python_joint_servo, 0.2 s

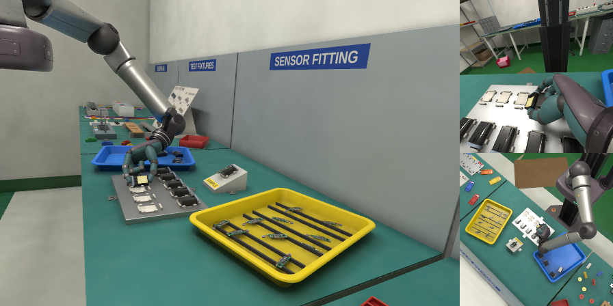R joints -49 101 -45 78 -142 -77 18, 352 -35 832, -9 -74 -67, -99 11 1, 21, tips 16 25 124, 16 77 125, 6 44 64, -10 41 57, -21 41 52. Torso joints 864. Base. Camera 208 -797 1096, 46 86 -23, 89 -46 7
arm.servo_j([-0.849, 1.769, -0.786, 1.369, -2.483, -1.348, 0.306])
arm.gripper.move(0.021)
arm.move_thumb(0.016, 0.025, 0.124)
arm.move_index(0.016, 0.077, 0.125)
arm.move_middle(0.006, 0.044, 0.064)
arm.move_ring(-0.010, 0.041, 0.057)
arm.move_little(-0.021, 0.041, 0.052)
torso.move(0.864)
base.move(0.000, 0.000, 0.000)

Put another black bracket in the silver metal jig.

arm.servo_j([-0.815, 1.737, -0.736, 1.371, -2.548, -1.319, 0.343])
arm.gripper.move(0.006)
arm.move_thumb(0.016, 0.035, 0.122)
arm.move_index(0.016, 0.067, 0.124)
arm.move_middle(0.006, 0.045, 0.063)
arm.move_ring(-0.011, 0.042, 0.056)
